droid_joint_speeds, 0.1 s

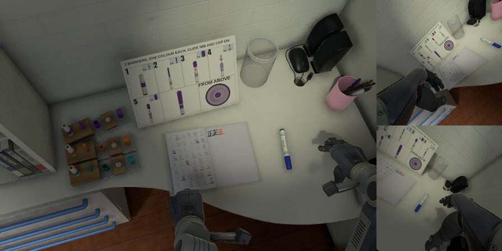R joints -57 34 52 118 -27 -98 -13, 457 -131 206, 0 0 -100, 100 0 0, 96, tips 15 -12 123, 21 106 124, 4 106 125, -13 107 122, -28 104 102. L joints 77 44 -71 135 40 -101 29, 378 247 231, 0 0 -100, -100 0 0, 17, tips 15 -31 124, 24 -62 125, 6 -63 125, -10 -40 66, -21 -39 59. Torso joints 580. Base. Camera 234 285 1132, 38 -5 -92, -11 -99 1

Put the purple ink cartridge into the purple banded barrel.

[0.00, 0.01, -0.01, -0.02, -0.01, 0.01, 0.01, 0.00, 0.000, 0.000, 0.000, 0.000, 0.000, 0.000, 0.000, 0.000, 0.000, 0.000, 0.000, 0.000, 0.000, 0.000, 0.000, 0.01, 0.00, 0.00, -0.02, 0.01, 0.02, -0.02, 0.82, 0.001, 0.026, 0.001, 0.005, -0.018, 0.001, 0.010, -0.016, 0.001, 0.000, 0.000, 0.000, 0.000, 0.000, 0.000, 0.000, 0.058, 0.146, -0.19]
